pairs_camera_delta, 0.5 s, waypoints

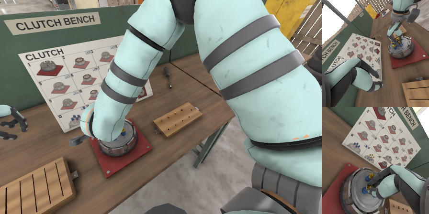R -173 90 493, -5 70 71, -27 -69 67, 5, tips 12 29 104, 20 45 105, 5 48 107. L -379 68 368, -4 70 72, -39 65 -65, 5, tips 13 -27 105, 13 -52 106, 6 -37 62. Base. Head -29 41. Camera 549, 5 -70 -71

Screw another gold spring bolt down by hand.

R: position x=+1 y=+2 z=+0 rotation rx=-1.2 ry=+17.4 rz=+17.6 grip=+6 thumb thumb_x=+0 thumb_y=-4 thumb_z=+0 index index_x=+0 index_y=+4 index_z=+0 middle middle_x=+0 middle_y=+4 middle_z=+0 | L: position x=-1 y=+0 z=+0 grip=+1 thumb thumb_x=+0 thumb_y=+0 thumb_z=+0 index index_x=+0 index_y=+0 index_z=+0 middle middle_x=+0 middle_y=+0 middle_z=+0 | base forward=+0 left=+0 turn_left=+0.0
